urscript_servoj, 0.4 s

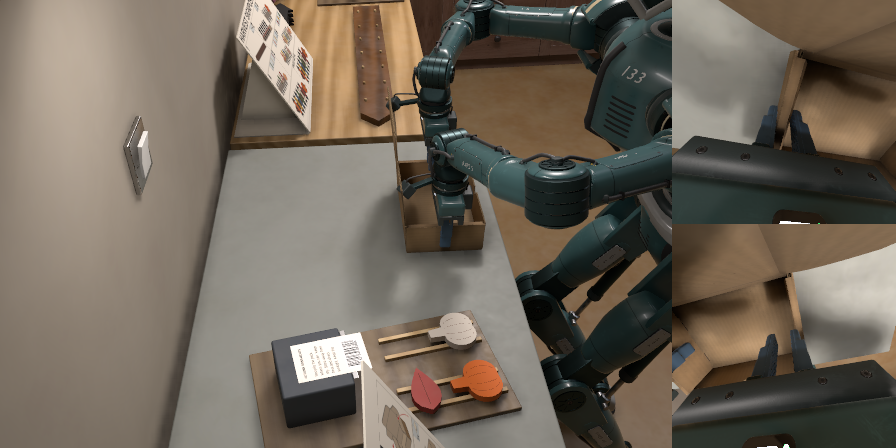R joints 85 32 -87 103 87 -92 71, 438 -101 78, -1 0 -100, 0 -100 0, 19. L joints 97 30 -110 104 92 -71 73, 435 97 33, 2 -2 -100, 1 -100 2, 20. Torso joints 343. Base. Camera 605 1173 927, 3 -78 -62, -100 0 -5
servoj([1.4880, 0.5625, -1.5102, 1.7983, 1.5132, -1.6044, 1.2308]) # right
rq_move(210) # right
servoj([1.7016, 0.5290, -1.9184, 1.8168, 1.6042, -1.2434, 1.2749]) # left
rq_move(210) # left
set_torso([0.343])
set_base([0.000, 0.000, 0.0000])

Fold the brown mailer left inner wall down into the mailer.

servoj([1.4785, 0.5664, -1.5152, 1.7956, 1.5080, -1.5951, 1.2236]) # right
rq_move(209) # right
servoj([1.7078, 0.5213, -1.9214, 1.8088, 1.6124, -1.2654, 1.2725]) # left
rq_move(236) # left
set_base([0.000, 0.000, -0.0002])
